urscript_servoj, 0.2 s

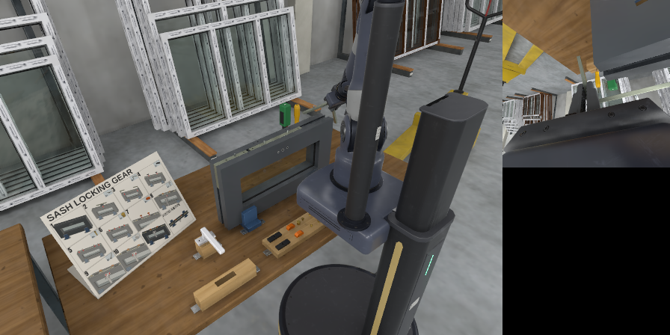R joints 39 7 134 -73 -7 -131, 345 -197 1058, 58 -31 -75, 28 94 -18, 6. Torso joints 588. Base. Camera -458 743 1629, 68 -45 -57, -58 -81 -6
servoj([0.6847, 0.1266, 2.3449, -1.2659, -0.1300, -2.2940])
rq_move(242)
set_torso([0.588])
set_base([0.000, 0.000, 0.0000])

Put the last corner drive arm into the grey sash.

servoj([0.8215, 0.1545, 2.3506, -1.5535, -0.3274, -2.1781])
rq_move(255)
